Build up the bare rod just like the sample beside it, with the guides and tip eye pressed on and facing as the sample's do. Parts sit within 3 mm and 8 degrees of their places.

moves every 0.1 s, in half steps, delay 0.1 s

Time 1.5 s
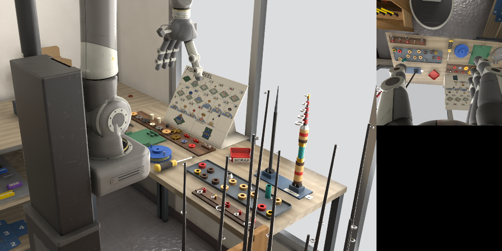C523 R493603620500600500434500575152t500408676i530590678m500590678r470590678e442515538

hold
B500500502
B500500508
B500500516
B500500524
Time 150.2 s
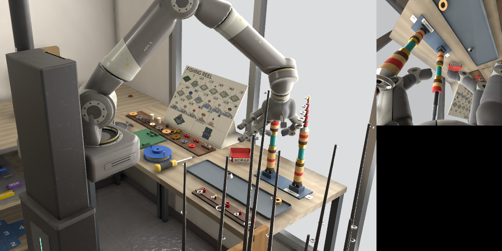C523 R578656602509592538401507507030t500473658i530625657m500526660r470624657e492536560

R504502494
R502502495
hold
R503502497
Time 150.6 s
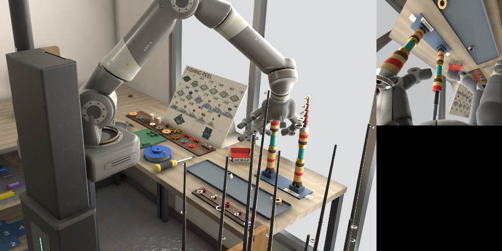C523 R578656603509592539401507509030t500472658i530625657m500526660r470624657e492536560

R501502497
R500500500
R500500500503504503500
R499500503
R496502510504502505500
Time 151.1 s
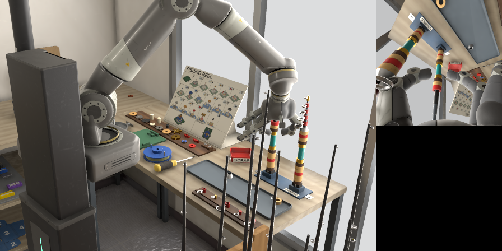C523 R577656603509591540401505510031t500471658i530625657m500526660r470624657e492536560

R492502518505502507500
R491500521t500501500
R488500522502502506500
R483500522502504506500
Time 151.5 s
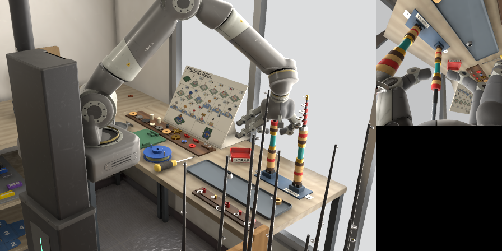C523 R576656606507591541401502511032t500471658i530625657m500526660r470624657e492537561

R481502512504508505500
R477504496503514503500
R472504485503518501500
R472504479503518501500e477480481
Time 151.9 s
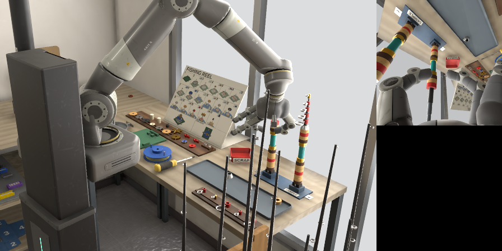C523 R572657608506590543402498518031t500472658i530625657m500526660r470624657e490535561

R472504475504520500500
R473504472504520500500
R473504476503518501500
R477504481503516501500
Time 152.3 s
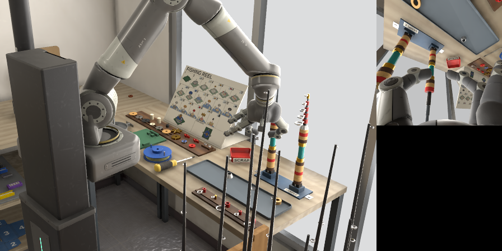C523 R566658603513589544405498532031t500472658i530625657m500526660r470624657e485531557

R486504486503510501500
R493502494500504500500
hold
hold
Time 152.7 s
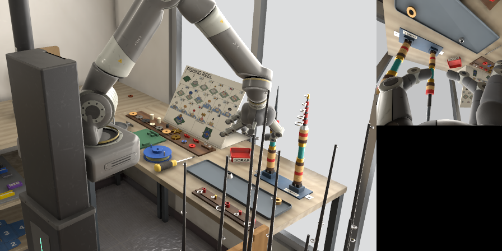C523 R562658600516588544408497540031t500472658i530625657m500526660r470624657e482529556

hold
hold
R500500500
hold
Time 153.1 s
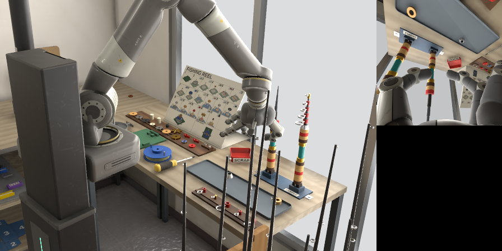C523 R562658600516589544408497540031t500472658i530625657m500526660r470624657e482528556

hold
hold
hold
hold
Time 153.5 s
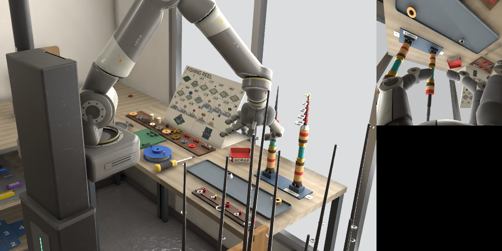C523 R562658600516589544408497540031t500472658i530625657m500526660r470624657e482529556

hold
hold
hold
R501502497500502500500
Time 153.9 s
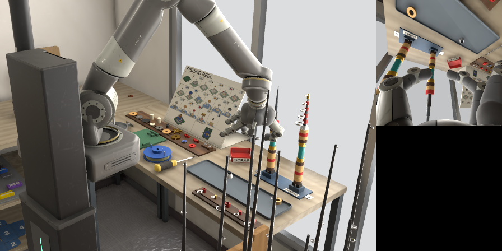C523 R562658600516589544408497540031t500472658i530625657m500526660r470624657e482529556

R507518491501506502500
R515536479501512502500
R524556469501520502500
R528570458501526502500
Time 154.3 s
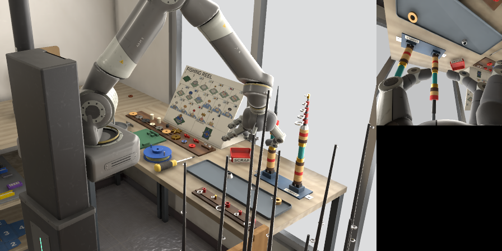C523 R565664597518589543411496546031t500472658i530625657m500526660r470624657e484530556

R531578455503528501500
R533580454503528501500
R532580452501528502500e554548463
R530580453501528502500
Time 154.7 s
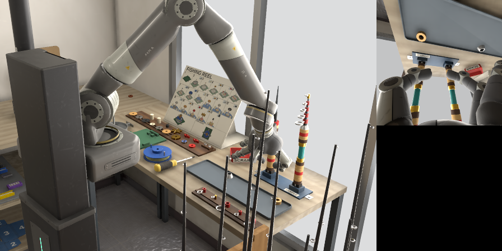C523 R571679589524588540421494561031t500472658i530625657m500526660r470624657e496539552

R529576456503528501500
R527570461503524501500
R519554473500516500500
R511538485499510498500
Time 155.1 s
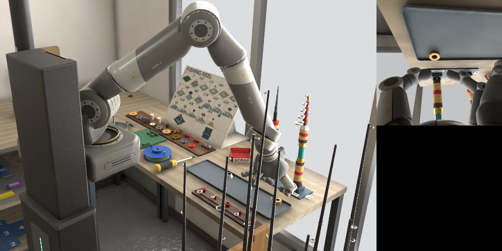C523 R578697578530588536436491577031t500472658i530624657m500526660r470624657e506551542

R504520494
hold
R500498500500500500500
hold
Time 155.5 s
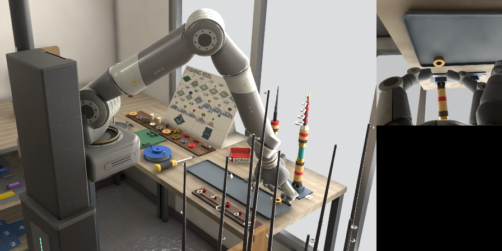C523 R579701577532588535438492578031t500472658i530625657m500526660r470624657e509555538

hold
R500512500
R501524502
R501530502
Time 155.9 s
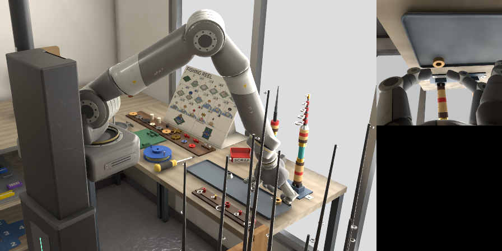C523 R579703577532588535438492578031t500472658i530625657m500526660r470624657e509556538

R499524503
R498514501
hold
hold
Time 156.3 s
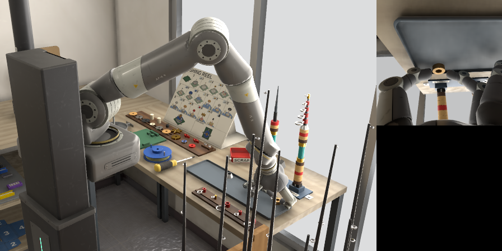C523 R579707577532588535438492578031t500472658i530625657m500526660r470624657e512560535

hold
hold
hold
R498500501
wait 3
Rt500505500m500495500
hold
Rm500495500
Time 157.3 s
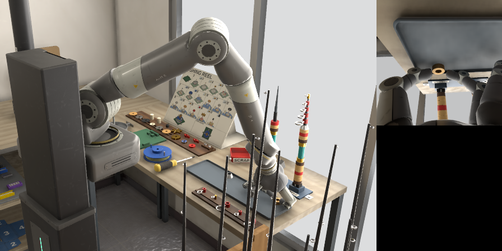C523 R579707577532588535438491578027t500473658i530625657m500524660r470624657e512560534

Rt500503500m500495500
Rt500499500m500498500
Rt500499499m500497498r500499501
Rt500501498i500496503m500494497r500494505
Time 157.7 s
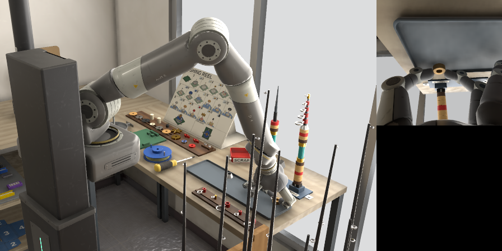C523 R579707577532588535438491578022t500476658i530625657m500521661r470624657e512560534

Rt500504498i500492507m500493496r500493506
R500492500t500504498r500492506
R500474500t500506498i500492506m500492497r500492506
R499452503i500492506r500492506
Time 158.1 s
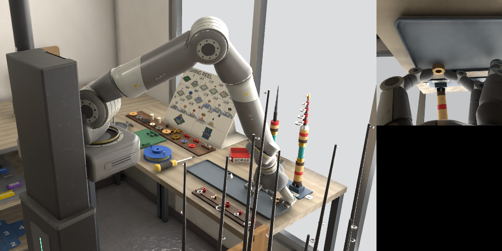C523 R579707577532588535438491578022t500475658i530619662m500520660r470618662e512560535

R498434505i500492506r500492505
R496422512i500492505r500492505e459440547
R493414520i500493504r500492505
R492410529i500497502r500492505
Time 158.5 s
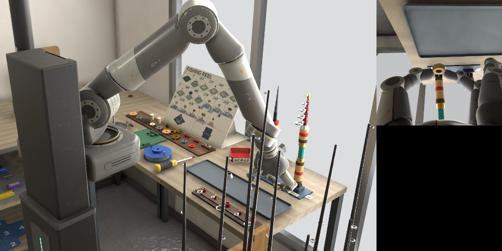C523 R578693579532588535438492578022t500475658i530610669m500521660r470608669e505548543

R489408537i500495503r500492505
R489408541
R489406541i500497502r500495502
R487408542i500498501r500498501
